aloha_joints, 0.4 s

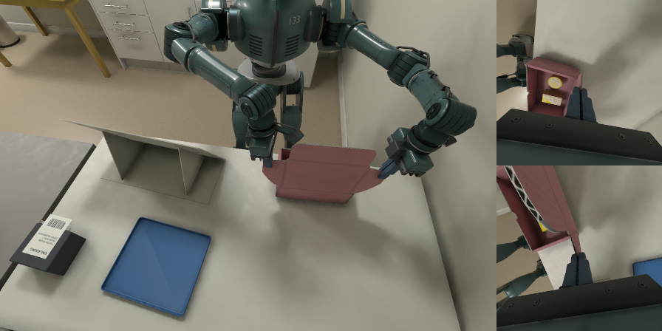R joints 108 9 -106 59 -64 79 -31, 578 -20 194, 7 17 -98, 97 -23 3, 2. L joints 89 34 -67 52 85 -103 -71, 606 288 193, 3 -18 -98, 100 1 3, 2. Torso joints 331. Base. Camera 949 -58 738, -55 -3 -83, -3 100 -1
[1.560, 0.588, -1.166, 0.905, 1.481, -1.793, -1.246, 0.02, 1.888, 0.161, -1.852, 1.024, -1.118, 1.379, -0.539, 0.02, 0.331, 0.000, 0.000, 0.000]

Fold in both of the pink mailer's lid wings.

[1.498, 0.749, -1.156, 1.315, 1.460, -1.714, -0.229, 0.00, 2.031, 0.132, -2.015, 1.249, -1.112, 1.218, 0.435, 0.00, 0.330, 0.000, 0.000, 0.000]
